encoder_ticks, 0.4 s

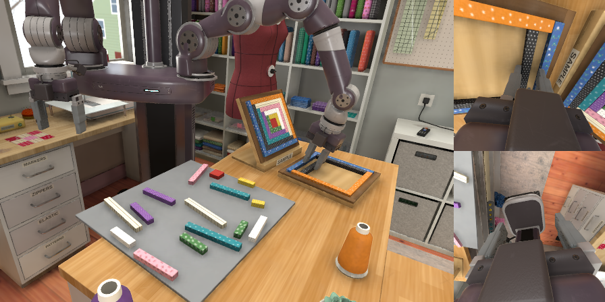R joints -18 11 31 116 0 23 18, 332 -104 861, 0 0 -100, 0 -100 0, 94. L joints 76 63 1 90 -9 41 -103, 124 575 742, -14 -21 -97, -54 -80 25, 31. Torso joints 640. Base. Camera 967 407 1130, -90 -11 -41, -15 99 5
1846,2175,2400,3364,2049,2308,2249,94,2917,2760,2062,3071,1950,2511,874,31,640,0,0,2048

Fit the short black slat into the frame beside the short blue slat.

1846,2176,2399,3363,2048,2308,2250,94,2928,2728,2082,3121,1938,2470,877,31,640,0,0,2048
